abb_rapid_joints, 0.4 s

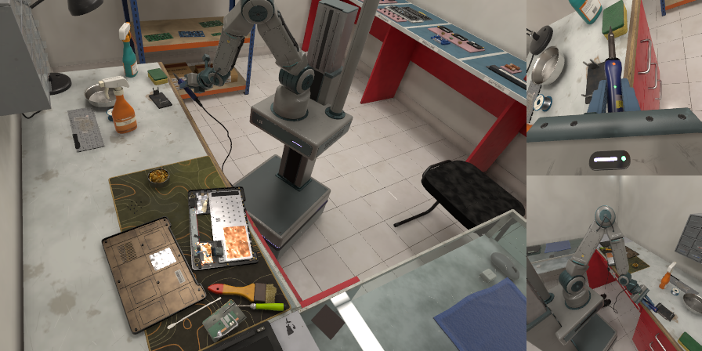R joints 6 34 -43 143 -151 34 47, 301 -393 843, 10 -81 -57, -90 18 -40, 21. Torso joints 434. Base. Camera 1114 617 1615, -59 -39 -71, -64 76 12
MoveAbsJ [5.6,34.1,-42.6,143.1,-150.6,33.8,47.2], vmax, fine, tool0;
g_MoveTo 20.5;
Set_torso [434.4];
Set_base [0.0,0.0,0.0];

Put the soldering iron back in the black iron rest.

MoveAbsJ [7.7,34.0,-41.1,142.6,-149.7,34.4,46.4], vmax, fine, tool0;
g_MoveTo 0.0;
Set_base [0.1,0.0,0.0];
